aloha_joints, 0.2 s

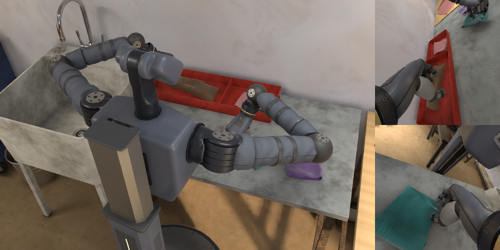R joints 67 50 -74 115 109 -97 -93, 351 -179 40, 6 -2 -100, -93 35 -6, 20, tips 15 22 124, 16 72 125, 6 43 74, -10 40 66, -21 39 59. L joints 88 68 -82 114 101 -55 -21, 497 212 152, 12 -4 -99, -46 89 -9, 24, tips 15 -20 124, 15 -74 125, 6 -43 74, -10 -40 66, -21 -39 59. Torso joints 606. Base. Camera -631 -555 1141, 62 38 -68, 48 -88 -6
[1.538, 1.192, -1.430, 1.987, 1.765, -0.957, -0.366, 0.25, 0.015, -0.020, 0.124, 0.015, -0.074, 0.125, 0.006, -0.043, 0.074, -0.010, -0.040, 0.066, -0.021, -0.039, 0.059, 1.175, 0.865, -1.298, 2.003, 1.908, -1.697, -1.628, 0.21, 0.015, 0.022, 0.124, 0.016, 0.072, 0.125, 0.006, 0.043, 0.074, -0.010, 0.040, 0.066, -0.021, 0.039, 0.059, 0.606, 0.000, 0.000, 0.000]

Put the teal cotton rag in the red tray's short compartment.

[1.538, 1.192, -1.429, 1.988, 1.765, -0.957, -0.366, 0.25, 0.015, -0.020, 0.124, 0.015, -0.074, 0.125, 0.006, -0.044, 0.074, -0.010, -0.040, 0.066, -0.021, -0.039, 0.059, 1.175, 0.867, -1.296, 2.011, 1.905, -1.693, -1.625, 0.22, 0.015, 0.022, 0.124, 0.016, 0.072, 0.125, 0.006, 0.043, 0.075, -0.010, 0.040, 0.066, -0.021, 0.039, 0.059, 0.606, 0.000, 0.000, 0.000]
